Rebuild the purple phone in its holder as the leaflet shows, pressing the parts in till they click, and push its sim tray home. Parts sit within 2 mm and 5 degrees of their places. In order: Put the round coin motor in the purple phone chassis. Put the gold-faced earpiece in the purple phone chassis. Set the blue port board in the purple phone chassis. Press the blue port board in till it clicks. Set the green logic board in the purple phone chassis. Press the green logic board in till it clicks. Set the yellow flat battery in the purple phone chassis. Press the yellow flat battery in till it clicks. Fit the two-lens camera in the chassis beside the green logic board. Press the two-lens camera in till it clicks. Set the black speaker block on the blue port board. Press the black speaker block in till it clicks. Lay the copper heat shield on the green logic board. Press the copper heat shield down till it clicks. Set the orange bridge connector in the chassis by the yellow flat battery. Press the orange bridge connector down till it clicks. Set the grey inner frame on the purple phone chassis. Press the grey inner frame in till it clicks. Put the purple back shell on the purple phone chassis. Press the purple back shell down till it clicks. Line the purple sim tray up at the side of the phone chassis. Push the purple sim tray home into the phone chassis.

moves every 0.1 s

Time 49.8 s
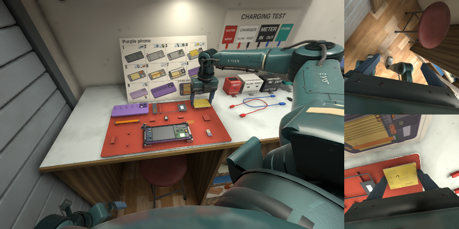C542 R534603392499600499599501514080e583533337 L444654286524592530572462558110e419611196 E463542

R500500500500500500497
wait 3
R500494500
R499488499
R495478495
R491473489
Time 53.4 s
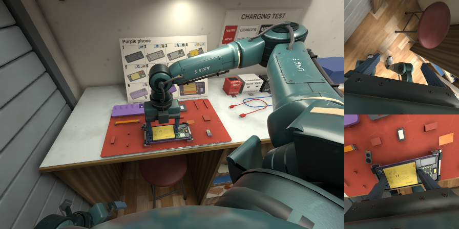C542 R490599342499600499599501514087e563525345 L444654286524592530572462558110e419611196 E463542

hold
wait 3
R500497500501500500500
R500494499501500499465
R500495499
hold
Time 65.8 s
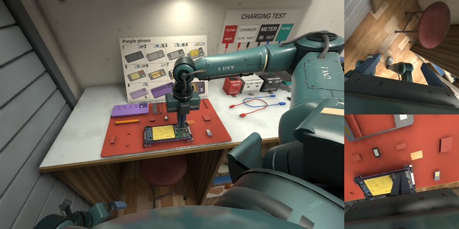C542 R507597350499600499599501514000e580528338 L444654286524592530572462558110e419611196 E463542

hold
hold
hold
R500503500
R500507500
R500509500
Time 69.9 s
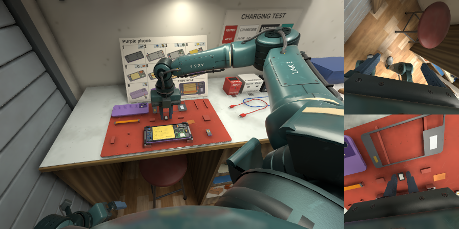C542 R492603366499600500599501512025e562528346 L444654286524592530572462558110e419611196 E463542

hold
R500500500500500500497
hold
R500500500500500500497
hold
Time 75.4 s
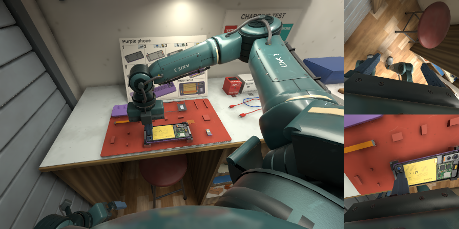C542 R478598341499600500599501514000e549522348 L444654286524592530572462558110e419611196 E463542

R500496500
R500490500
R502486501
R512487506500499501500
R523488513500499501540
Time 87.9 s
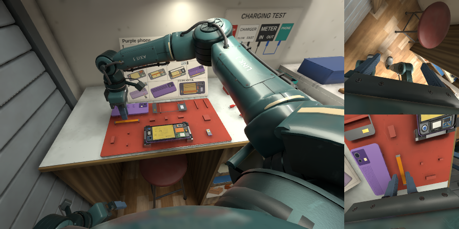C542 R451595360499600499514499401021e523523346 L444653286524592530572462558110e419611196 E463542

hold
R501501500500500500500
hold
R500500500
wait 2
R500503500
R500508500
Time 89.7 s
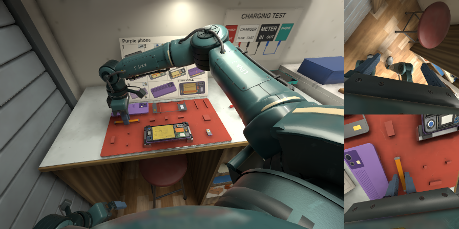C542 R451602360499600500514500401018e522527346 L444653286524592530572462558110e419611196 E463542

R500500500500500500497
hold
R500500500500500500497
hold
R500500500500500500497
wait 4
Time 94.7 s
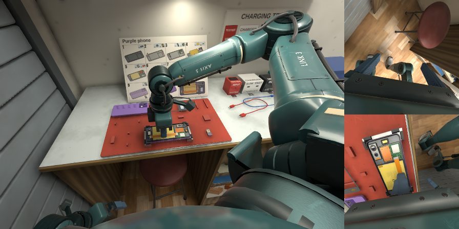C542 R491598337500600499514499401000e562520345 L444653286524592530572462558110e419611196 E463542

R500510500
R500511500
hold
hold
R500503500
R500496500
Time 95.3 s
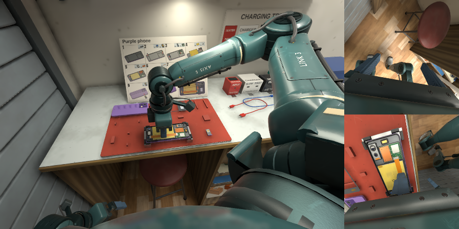C542 R491598337500600500514500401000e562520345 L444654286524592530572462558110e419611196 E463542

R500490500
R500486502
R501486513501500500500
R502489527501500500540e505495497
R503493540502500500540
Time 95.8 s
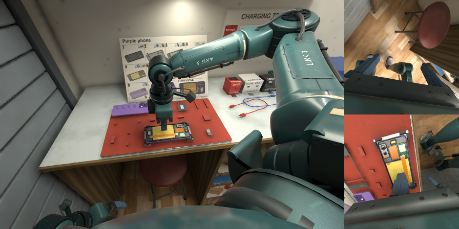C542 R491592342500600500514500401003e564518343 L444653286524592530572462558110e419611196 E463542

R504498547503500499540
R505501550503500498540
R505501550503500499540
R504501551503500499540
R504501549503500499540
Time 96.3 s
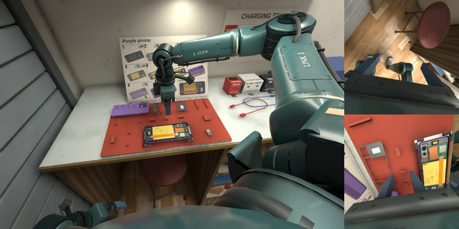C542 R494592368501600505514504401048e563520344 L444653286524592530572462558110e419611196 E463542

R503504544503500499534
R503507537
R502510523502500500500e491502503
R501511510
R500507502
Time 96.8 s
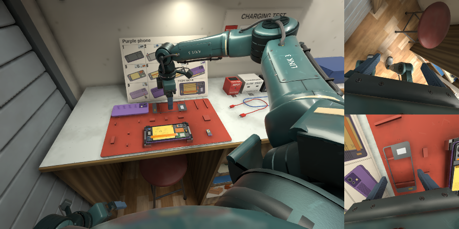C542 R495596384502600508514507401082e558523346 L444654286524592530572462558110e419611196 E463542

hold
hold
hold
hold
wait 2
R500504500498500500500
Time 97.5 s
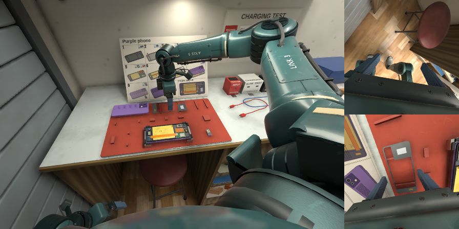C542 R495596384502600508514508401082e558523346 L444654286524592530572462558110e419611196 E463542

R500508500495500501500
R500512500494500502500
R500513500495499502500
R500511500496500502500
R499508500
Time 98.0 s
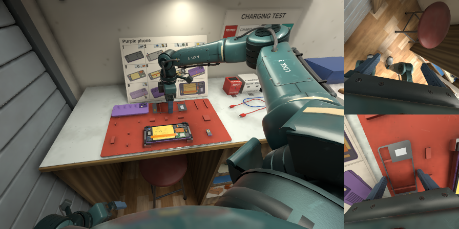C542 R495602385499600499514500401082e557526347 L444654286524592530572462558110e419611196 E463542

R500504500500500500500
hold
hold
R500500500500500500497
hold
hold
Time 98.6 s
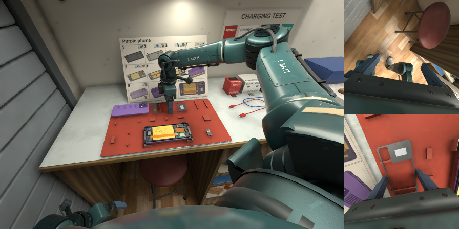C542 R495603385499600499514499401079e557527347 L444654286524592530572462558110e419611196 E463542

R500500500500500500497
hold
R500500500500500500497
hold
R500500500500500500497
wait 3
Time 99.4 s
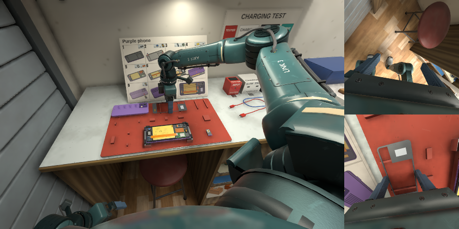C542 R495603385499600499514499401072e557527347 L444654286524592530572462558110e419611196 E463542

hold
R500500500500500500511
hold
hold
hold
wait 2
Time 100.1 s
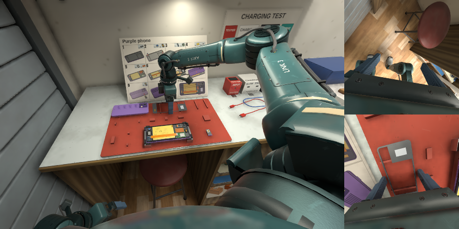C542 R495603385499600499514499401083e557527347 L444654286524592530572462558110e419611196 E463542

R500494500
R499486499
R497475493
R495470484500500500460
R490479470500500500460
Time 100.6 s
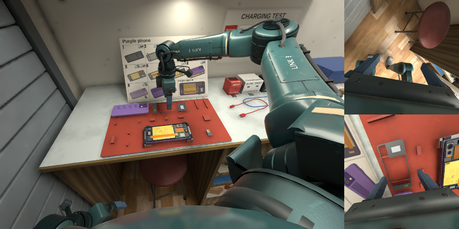C542 R493592380499600500514500401077e558523346 L444654286524592530572462558110e419611196 E463542

R485492457500500500460e502489497
R482499450500500500460
R481499449500500500460
R481500449499500500460
R482500450499500500467
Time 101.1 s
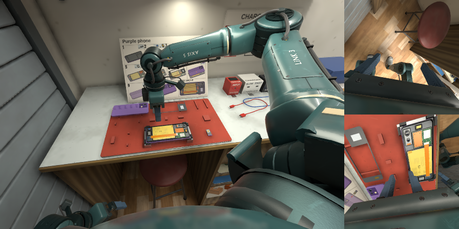C542 R485592356499600500514500401037e557519345 L444654286524592530572462558110e419611196 E463542

R483500453e484491500
R485501458e483491500
R490506472
R495509486
R499507496
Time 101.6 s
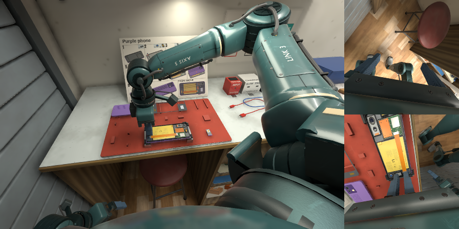C542 R478594337500600499514500401013e549516346 L444654286524592530572462558110e419611196 E463542

hold
hold
hold
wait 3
R505501499500500500487
R510503498
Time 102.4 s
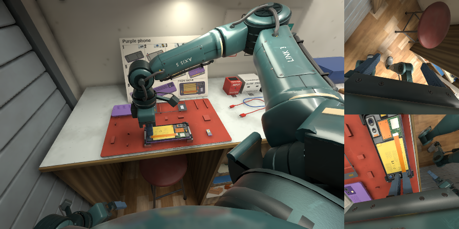C542 R480594337500600499514499401003e550517346 L444654286524592530572462558110e419611196 E463542

R515504498
R517505498
R514506498
R509506498
R504504499500500500500
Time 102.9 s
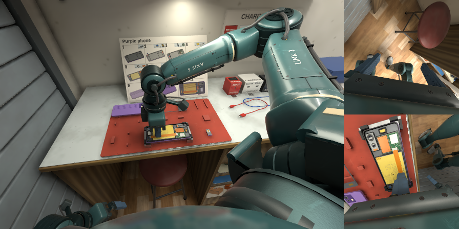C542 R486597336499600499514499401000e557519345 L444654286524592530572462558110e419611196 E463542

R501502500
hold
hold
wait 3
R500501500
hold
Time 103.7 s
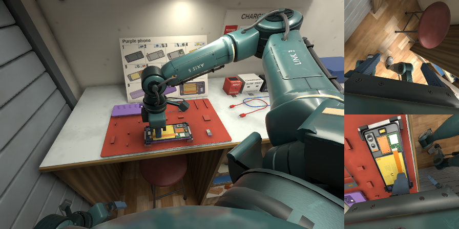C542 R486598336499600499514499401000e557519345 L444654286524592530572462558110e419611196 E463542

R500502500
hold
R500502500
hold
R500501499
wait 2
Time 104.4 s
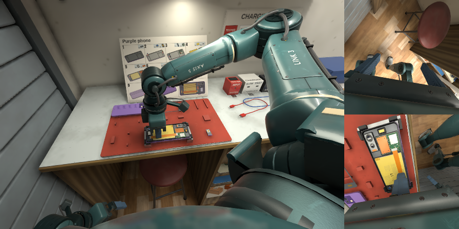C542 R486598336499600499514499401000e557519345 L444654286524592530572462558110e419611196 E463542

hold
hold
R500501499
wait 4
R500503500
R500506500
R500508500
R500510500
hold
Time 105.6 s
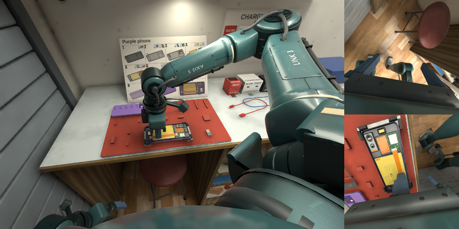C542 R486598336499600500514500401000e557519346 L444654286524592530572462558110e419611196 E463542

hold
hold
R500503499
R501497500
R501491500
R500486502
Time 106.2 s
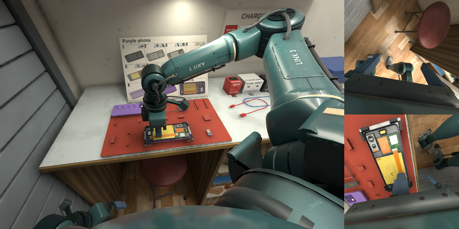C542 R487596336499600499514499401000e558519345 L444654286524592530572462558110e419611196 E463542

R502486514
R505488529500500500540
R508493541500501500540
R509498546500501500540
R509501549500500500540e504504500
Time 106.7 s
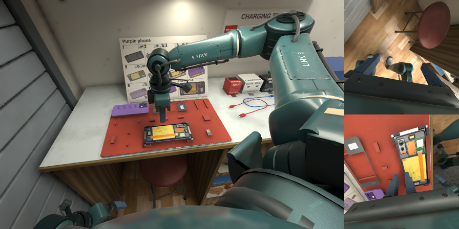C542 R490592354499600499513499401022e562520344 L444654286524592530572462558110e419611196 E463542

R509501550500500500540e500503501
R509500550500500500540e497504502
R509501549500500500540e494505503
R508504545501500500538e492505503
R507506538501500500500
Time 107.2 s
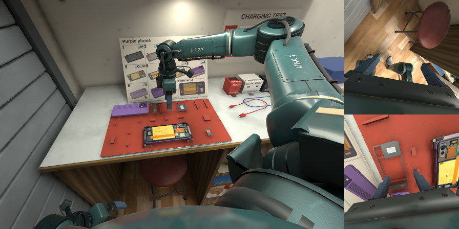C542 R494592378499600498513499401062e560522346 L444654286524592530572462558110e419611196 E463542

R504509524
R501511510
R500508502
hold
hold
hold
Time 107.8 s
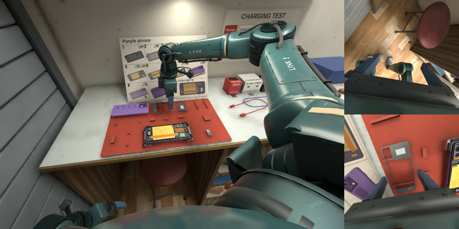C542 R495596384499600499513499401082e558525347 L444654286524592530572462558110e419611196 E463542

hold
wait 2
R500504500501500500500
R500508500503499500500
R500512500504499500500
R499514500504500500500
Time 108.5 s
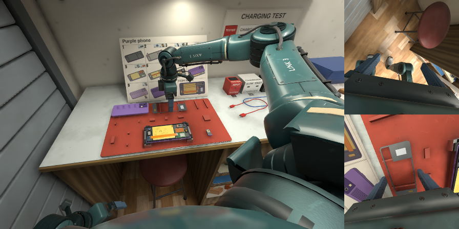C542 R495600385499600503514504401082e559525347 L444654286524592530572462558110e419611196 E463542

R499513501502500500500
R499509500
R500504500
hold
R500500500500500500497
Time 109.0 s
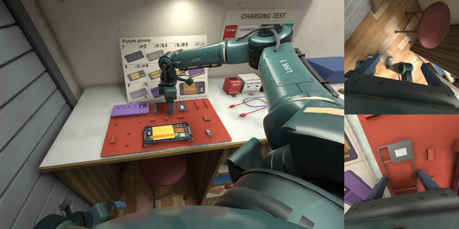C542 R495603385499600504514505401082e558527347 L444654286524592530572462558110e419611196 E463542

hold
R500500500500500500497
hold
R500500500500500500497
hold
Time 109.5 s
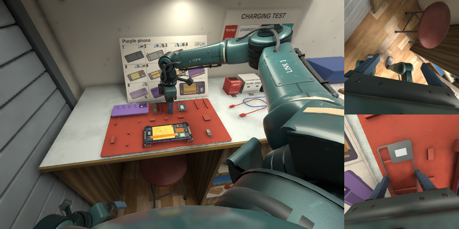C542 R495603385499600504514505401073e558527347 L444654286524592530572462558110e419611196 E463542

R500500500500500500497
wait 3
R500495500
R500488499
R500478495
R500473488
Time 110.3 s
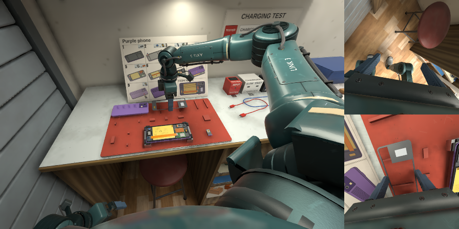C542 R495596383499600505514505401073e559525346 L444654286524592530572462558110e419611196 E463542

R499479474499500500500e512488494
R499490460e513490494
R500498453498501500500
R499500451498501500500
R499500451
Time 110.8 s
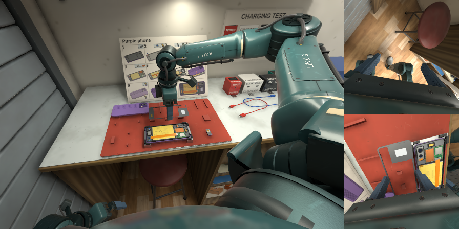C542 R495593363498600503513503401073e566521343 L444654286524592530572462558110e419611196 E463542

R499500452498500500500
R499501456
R499503463498500499500
R499507477
R499510490499500500500e497499501
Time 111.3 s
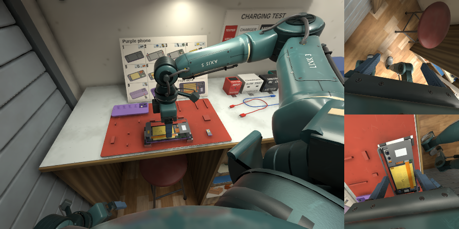C542 R494594343499600501513501401073e567521343 L444654286524592530572462558110e419611196 E463542

R500507497
hold
R500500500499500500500
R500500500
hold
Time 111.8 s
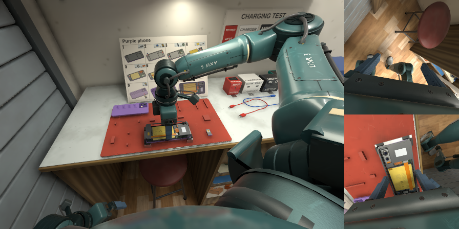C542 R494596342499600499513499401073e567521343 L444654286524592530572462558110e419611196 E463542

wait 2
R500503501
R500506501500499500500
R500507501
R500505500
R500503500
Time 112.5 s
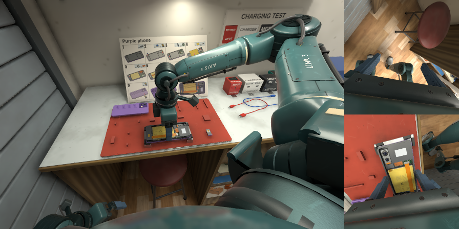C542 R494598342499600499514499401073e566522343 L444654286524592530572462558110e419611196 E463542

R500501500501500500507
hold
hold
R500501500500500500500
hold
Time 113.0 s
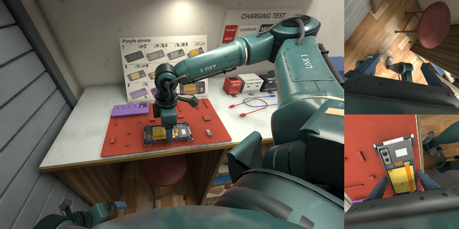C542 R494598342499600500514500401080e566522344 L444654286524592530572462558110e419611196 E463542

hold
R500497500
R500495500
R499495499
R499496499499500500500
R499497499
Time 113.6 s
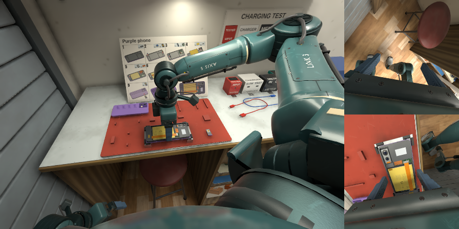C542 R494596342499600499514500401080e566521343 L444654286524592530572462558110e419611196 E463542

hold
hold
R500500500500501500483
hold
R501500500500500500500
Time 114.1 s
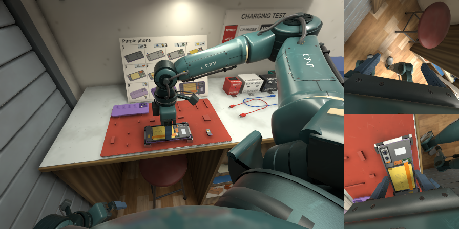C542 R494596342499600499513499401065e566521343 L444654286524592530572462558110e419611196 E463542

hold
R500501501
R500504500
R500508500
R500510500
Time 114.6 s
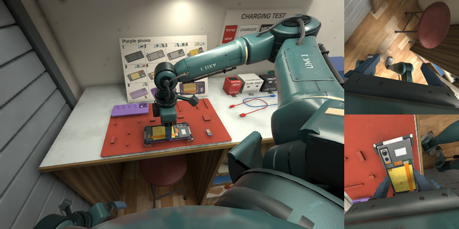C542 R494597342499600500514500401063e566522344 L444653286524592530572462558110e419611196 E463542

R500511500
hold
R500511500
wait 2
R500503500
R500495500
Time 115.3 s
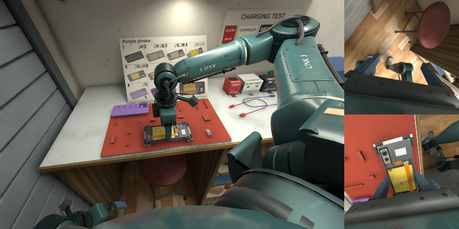C542 R494598342499600500514500401063e566522344 L444654286524592530572462558110e419611196 E463542

R499488500
R497484502
R485487512e486490502
R472491524500500500523
R463496531
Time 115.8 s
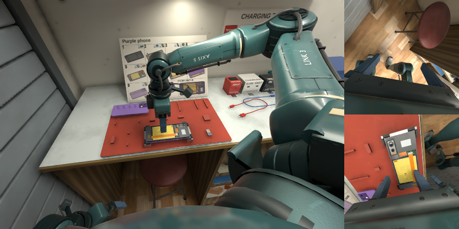C542 R488592347499600499514499401064e561518344 L444653286524592530572462558110e419611196 E463542

R460499534
R459501536500500500500
R458501536
R458501536e451505501
R458501536
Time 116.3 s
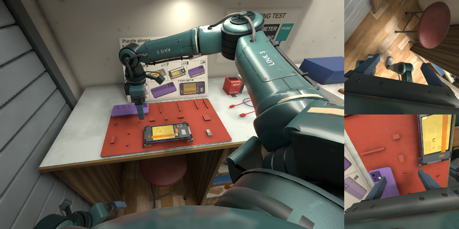C542 R466591366500600498514498401086e536520347 L444654286524592530572462558110e419611196 E463542

R461501534
R465503530
R477507520
R488510510500500500500
R497508504
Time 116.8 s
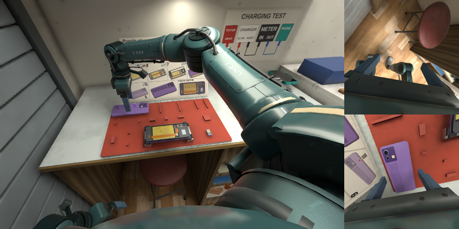C542 R451594379500600498514498401086e516528345 L444654286524592530572462558110e419611196 E463542

hold
R500500501
hold
hold
hold
hold
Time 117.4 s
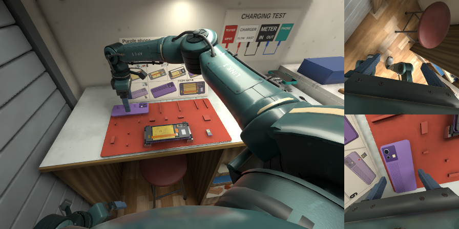C542 R451595379500600499514499401086e516528345 L444654286524592530572462558110e419611196 E463542

R501504500
R501509500
R501515500501500501500
R500516501
R500514501
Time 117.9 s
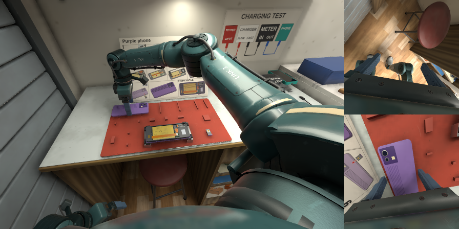C542 R451601380499600499514500401086e516530345 L444654286524592530572462558110e419611196 E463542

R500510500
R500505500
hold
hold
R500500500500500500497
hold
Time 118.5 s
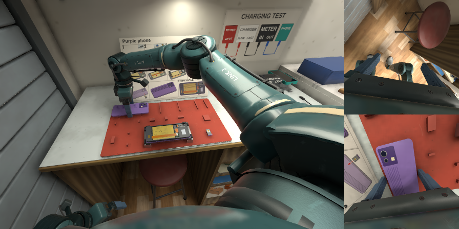C542 R451602380499600500514500401085e516532345 L444654286524592530572462558110e419611196 E463542

hold
R500500500500500500497
hold
R500500500500500500497
hold
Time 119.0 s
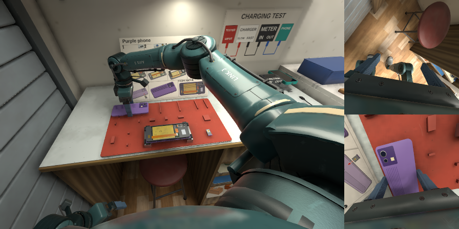C542 R451602380499600500514500401077e516532345 L444654286524592530572462558110e419611196 E463542

R500500500500500500497
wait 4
R500494500
R501487499
R505478495
R512473489
